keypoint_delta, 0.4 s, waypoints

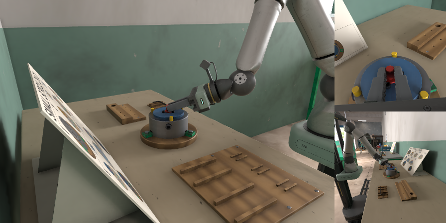R 9 244 708, -91 38 19, 21 0 98, 12. Camera 348, -1 35 94, 100 2 0

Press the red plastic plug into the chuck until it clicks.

R499503500505507512499507488
